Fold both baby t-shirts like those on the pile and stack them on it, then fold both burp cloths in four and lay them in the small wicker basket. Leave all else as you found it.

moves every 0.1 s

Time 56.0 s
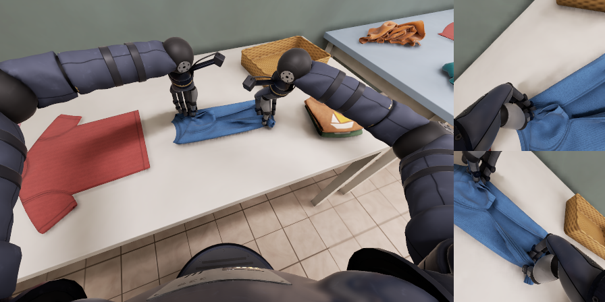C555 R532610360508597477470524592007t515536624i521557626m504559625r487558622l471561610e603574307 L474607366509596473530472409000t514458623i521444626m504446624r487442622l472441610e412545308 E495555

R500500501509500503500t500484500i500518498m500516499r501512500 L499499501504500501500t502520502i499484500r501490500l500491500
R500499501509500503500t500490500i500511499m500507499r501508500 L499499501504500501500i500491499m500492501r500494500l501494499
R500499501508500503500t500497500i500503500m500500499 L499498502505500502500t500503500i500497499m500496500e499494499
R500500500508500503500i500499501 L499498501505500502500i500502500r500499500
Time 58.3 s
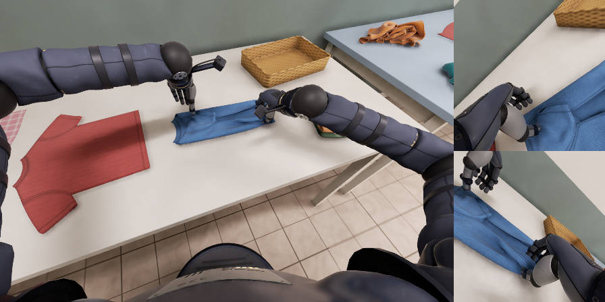C555 R532608363493598520470479593021t515531624i521568625m504566625r488562621l473564609e615579295 L472602369502600493523492403046t515483624i521423625m504423625r487423622l472421609e408541306 E495555

R502496500507500502500 L498486501502508500500
R502496500507500502500 L497486500501510500500
R502496501506500502500 L497486499501511500500e490492493
R502498502505500502500 L498487498502511500500
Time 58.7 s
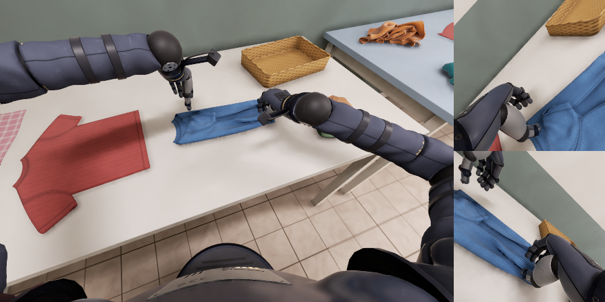C555 R533607363491595530470469590022t515530624i521568625m504566625r488562621l473564609e617580291 L471596369501600495509495401046t515484624i521423625m504423625r487422622l472420609e404538304 E495555

R502499503505500502500t500494500i500502500m500503500r500508500l500508500 L498487498502512500500
R501500505505500501500 L498487497501513500500
R499500508504500501500 L497488497501512500500
R498501510503500501500 L498489496501512500500
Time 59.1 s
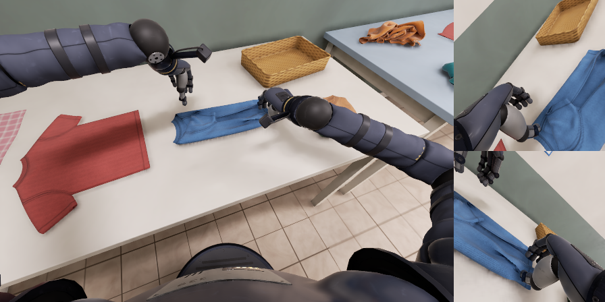C555 R533606366489592536471462588029t515525624i521569625m504569625r488569621l473571609e618581290 L470590368500600497490497401046t515484624i521423625m504423625r487422622l472420609e399536300 E495555

R498501510502500501500 L498489495501513500500
R498500509501500501500 L499489495501513499500
R497500509 L499490495501512499500
R498501508 L499492494501511500500
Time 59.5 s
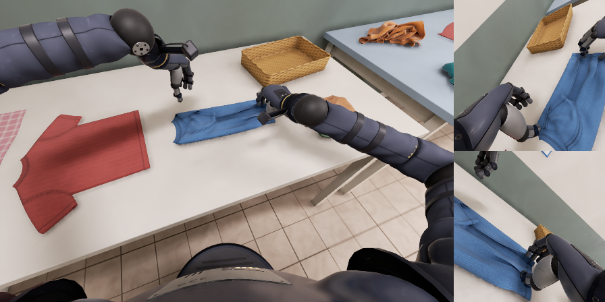C555 R532606370487592538472460587030t515525624i521570625m504569625r488570621l473572609e616582292 L469586366500600499471499404046t515484624i521423625m504423625r487422622l472420609e395536297 E495555

R498501507 L499494494500511500500e493497494
R498500507 L499495494500510500500
R498501506 L499496495500509499500
R498501505 L500498494500508499500
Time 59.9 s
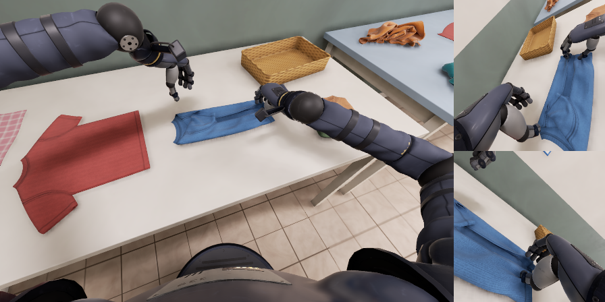C555 R531607373487592538472460587030t515525624i521570625m504569625r488570621l473572609e614582293 L469583363500600500456500410046t515484624i521423625m504423625r487422622l472420609e392536295 E495555

R498501504 L500498495500507500500
R499501503 L500498496500506500500
R499501502 L501499496500505500500
R499500501
